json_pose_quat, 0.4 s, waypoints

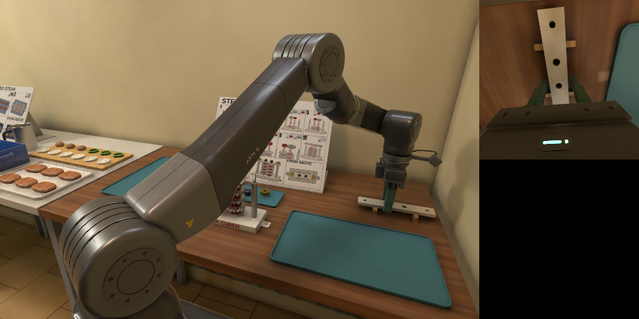R 661 -367 26, 0 0 -100, -100 -2 0, 50. Base. Camera -153 -271 443, 85 37 -37, 40 -92 -1
{"arm": {"position": [0.661, -0.367, 0.026], "rotation": [0.000, 0.715, -0.700, -0.001], "gripper": 0.050}, "base": [0.000, 0.000, 0.000]}

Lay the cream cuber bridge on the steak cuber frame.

{"arm": {"position": [0.660, -0.367, 0.026], "rotation": [0.000, 0.718, -0.696, -0.002], "gripper": 0.024}}
